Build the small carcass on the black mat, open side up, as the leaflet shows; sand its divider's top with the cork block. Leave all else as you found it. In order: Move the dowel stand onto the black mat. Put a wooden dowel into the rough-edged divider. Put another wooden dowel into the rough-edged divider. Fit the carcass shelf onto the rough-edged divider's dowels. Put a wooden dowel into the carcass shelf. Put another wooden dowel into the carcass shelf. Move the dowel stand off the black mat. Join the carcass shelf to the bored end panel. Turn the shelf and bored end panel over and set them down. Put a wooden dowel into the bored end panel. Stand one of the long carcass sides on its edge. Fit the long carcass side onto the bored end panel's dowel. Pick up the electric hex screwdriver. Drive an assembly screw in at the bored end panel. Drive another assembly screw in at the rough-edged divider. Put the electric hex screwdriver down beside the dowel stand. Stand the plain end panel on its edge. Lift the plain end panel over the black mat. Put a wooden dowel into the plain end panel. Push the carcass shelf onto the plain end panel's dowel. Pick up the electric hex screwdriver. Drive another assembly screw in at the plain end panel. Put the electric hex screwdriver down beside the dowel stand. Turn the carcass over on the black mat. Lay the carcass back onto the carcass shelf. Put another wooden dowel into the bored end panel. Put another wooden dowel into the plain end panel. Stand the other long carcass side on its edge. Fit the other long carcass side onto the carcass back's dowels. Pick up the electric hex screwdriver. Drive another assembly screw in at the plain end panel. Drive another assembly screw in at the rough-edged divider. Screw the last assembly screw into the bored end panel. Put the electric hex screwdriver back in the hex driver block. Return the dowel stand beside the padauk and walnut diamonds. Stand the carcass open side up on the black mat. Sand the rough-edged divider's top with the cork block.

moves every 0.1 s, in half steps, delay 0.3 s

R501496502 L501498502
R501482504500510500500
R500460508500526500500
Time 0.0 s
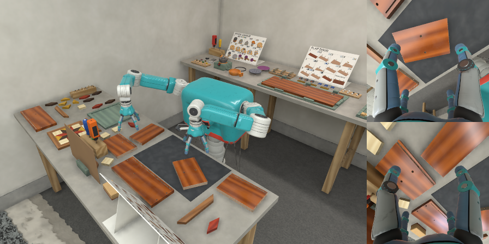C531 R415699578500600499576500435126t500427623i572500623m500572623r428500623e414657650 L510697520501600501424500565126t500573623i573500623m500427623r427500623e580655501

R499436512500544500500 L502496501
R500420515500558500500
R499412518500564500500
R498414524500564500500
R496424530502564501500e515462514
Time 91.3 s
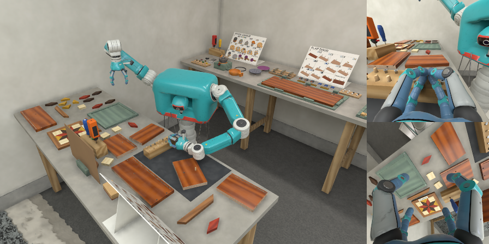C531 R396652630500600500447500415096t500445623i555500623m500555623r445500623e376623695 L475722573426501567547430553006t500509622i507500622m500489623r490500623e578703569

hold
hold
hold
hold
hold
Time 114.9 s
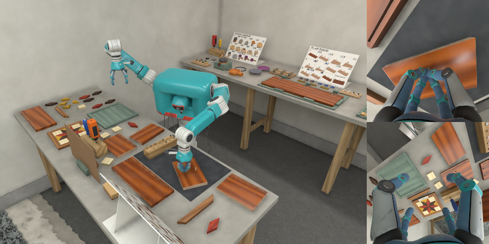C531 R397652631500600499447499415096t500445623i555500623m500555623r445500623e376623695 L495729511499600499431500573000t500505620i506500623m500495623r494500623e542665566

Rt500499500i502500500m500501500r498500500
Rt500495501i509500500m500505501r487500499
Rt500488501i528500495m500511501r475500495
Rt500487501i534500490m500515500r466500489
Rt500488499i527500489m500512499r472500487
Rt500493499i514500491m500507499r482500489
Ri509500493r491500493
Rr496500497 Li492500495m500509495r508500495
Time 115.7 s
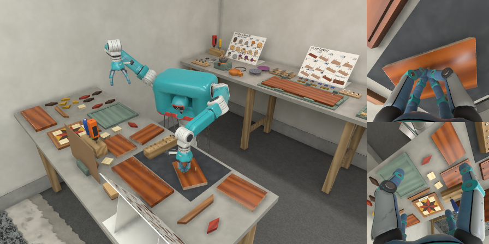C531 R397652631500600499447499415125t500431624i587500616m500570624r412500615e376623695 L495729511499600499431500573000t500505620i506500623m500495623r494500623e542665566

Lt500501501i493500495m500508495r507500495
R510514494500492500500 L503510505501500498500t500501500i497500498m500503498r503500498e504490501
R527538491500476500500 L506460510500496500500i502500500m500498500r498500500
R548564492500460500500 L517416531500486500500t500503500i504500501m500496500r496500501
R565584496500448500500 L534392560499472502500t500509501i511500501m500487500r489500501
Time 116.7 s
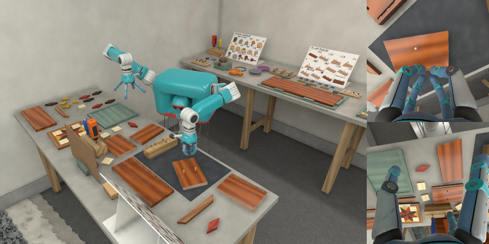C531 R414677627499600500496500400126t500427623i596500609m500573623r404500609e374626687 L504704526499600498415500552026t500520621i520500623m500480623r480500623e561643573

R572602492499438498500 L545404582502460499500e559452551
R571600490498438499500 L545406580504460499500r501500500e555460551
R573600490500440500500 L546406578504460501500e550466552
R566592492501446498500 L545404580502460501500i499500500m500501500r501500500
R555574496499454498500 L545404580502460499500
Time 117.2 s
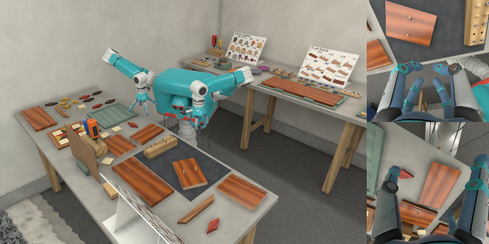C531 R434706624500600500553500415126t500427623i596500609m500573623r404500609e380629666 L516678548499600499401500516031t500522623i523500623m500477623r477500623e579628587

R535546499499470498500 L541412575502464499500
R515520500500488500500 L534428560502470499500
L522452541502480499500
hold
L501494504500498500500
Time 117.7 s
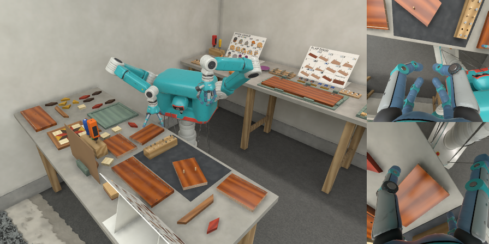C531 R446723623500600500579500439126t500427623i596500609m500573623r404500609e387637649 L528655568500600499402499481030t500522623i522500623m500478623r478500623e590622600

L500498500
hold
R501504502
R504516501
R506528502
R508536502498500499500
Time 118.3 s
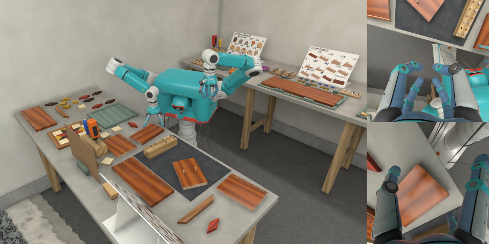C531 R446723623500600500579500438126t500427623i596500609m500573623r404500609e387637649 L529652570500600500403500477030t500522623i522500623m500478623r478500623e591622601

R505534503
R501528502e510510486
R502520501
R502514501
R499508502
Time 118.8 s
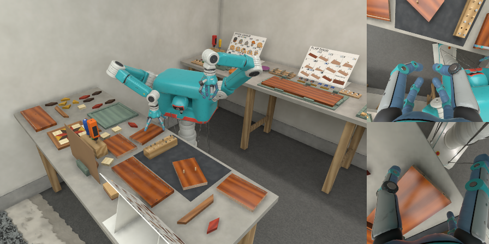C531 R447732623500600500579500438126t500427623i596500609m500573623r404500609e390641645 L529652570500600500403500477030t500522623i522500623m500478623r478500623e591622601

R499502502
hold
hold
Rt500504500m500495500
Rt500512500m500488500
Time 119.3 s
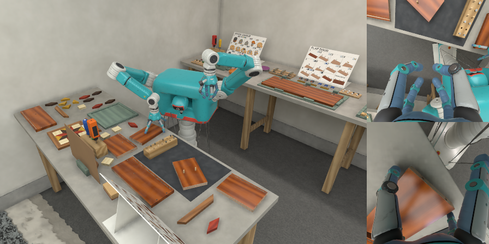C531 R447735623500600500579500438126t500427623i596500609m500573623r404500609e390642643 L529652570500600500403500477030t500522623i522500623m500478623r478500623e591622601

Rt500506502i499500501m500493503
Rt500511502i497500503m500483503r504500504
Rt500517503i495500504m500472503r505500504
Rt500520502i494500505m500469501r505500504
Rt500520502i495500504m500470501r505500504
Ri495500504r505500504
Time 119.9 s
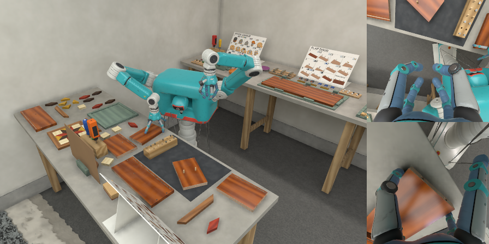C531 R447735623500600500579500438115t500435624i594500611m500564625r405500610e390642643 L529652570500600500403500477030t500522623i522500623m500478623r478500623e591622601

Rt500520502i495500504
Ri495500504r505500504
hold
hold
hold
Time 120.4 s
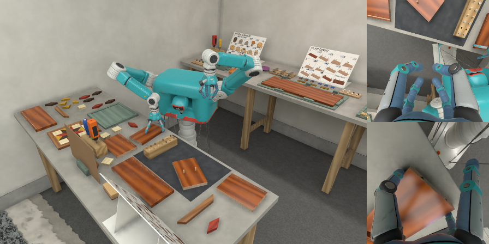C531 R447735623500600499579500438114t500435624i586500617m500563625r406500611e390642643 L529652570500600500403500477030t500522623i522500623m500478623r478500623e591622601

hold
R500500500
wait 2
R501494498
R501488498502500499500
R499474498
R497460497r505500504
R496446493r505500504
R491436487r506500504
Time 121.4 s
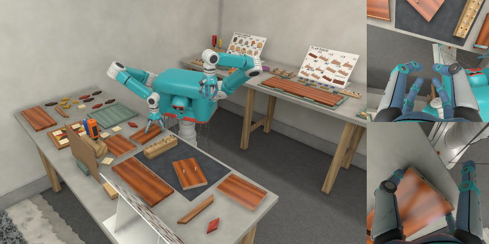C531 R447733622500600500579500438114t500435624i585500618m500563625r409500613e390641645 L529652570500600500403500477030t500522623i522500623m500478623r478500623e591622601

R484426481
R480420474e490474532
R474420466r504500502e492476529
R469424459r504500502e492486523
R463430451r504500502e494492515
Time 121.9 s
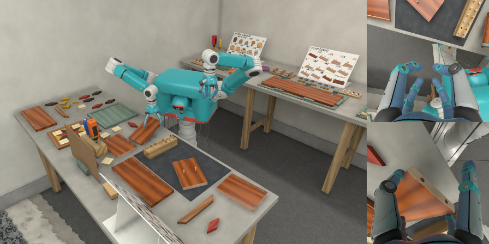C531 R444715618501600500579500438114t500436624i585500618m500563625r416500618e386635653 L529652570500600500403500477030t500522623i522500623m500478623r478500623e591622601

R458436446r504500502
R455444443
R452452440r504500502
R450464437
R451472435e511508480
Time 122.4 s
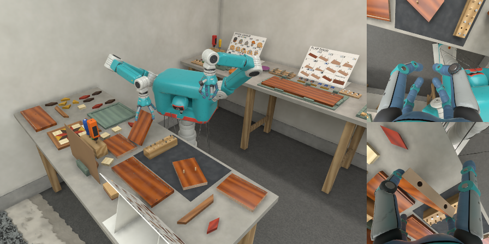C531 R433697604501600500579500438114t500436624i585500618m500563625r421500621e384634656 L529652570500600500403500477030t500522623i522500623m500478623r478500623e591622601

R455480441e514508479
R459486450e512510478
R470494463
R481494477
R492492490t500511498m500484496
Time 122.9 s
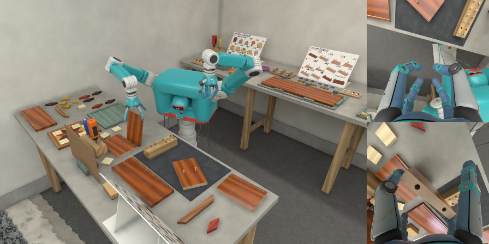C531 R420691587501600501579500438114t500436624i585500618m500563625r424500622e386637651 L529652570500600500403500477030t500522623i522500623m500478623r478500623e591622601

R499486498t500490497i509500493m500519497r484500490
Rt500483497m500527498
R501494502
Ri506500494r490500493
Ri504500496
